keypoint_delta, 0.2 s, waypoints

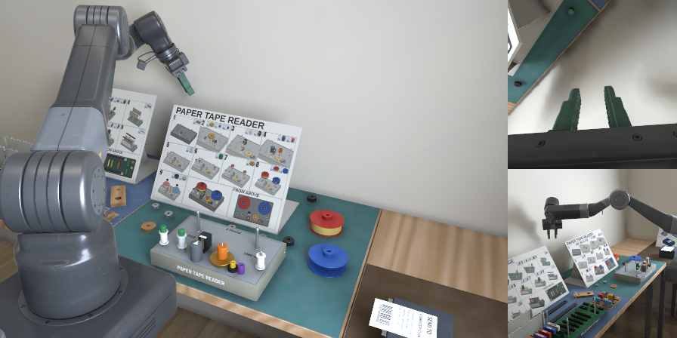R -200 354 1323, 44 88 18, -40 1 92, 29. Base. Camera 1389, 2 43 90, 100 -4 0

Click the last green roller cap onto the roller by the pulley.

R497540509498500502498500502 B500500500
